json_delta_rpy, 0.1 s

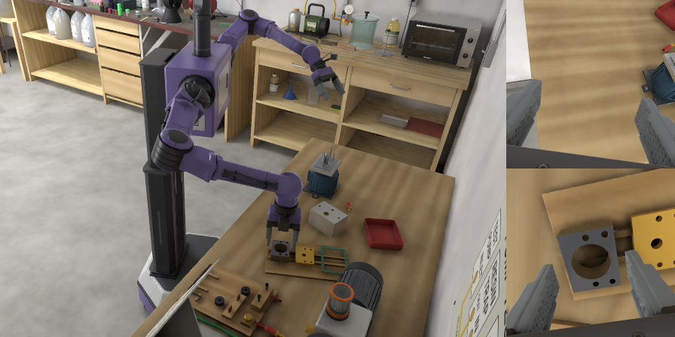R 405 -467 69, 0 0 -100, 100 2 0, 68. L 561 281 272, 57 -51 -64, -66 -75 0, 94. Base. Camera 393 -1442 934, -8 84 -53, 99 13 6

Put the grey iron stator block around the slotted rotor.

{"right": {"position": {"x": 0.1, "y": -0.4, "z": -6.9}}}
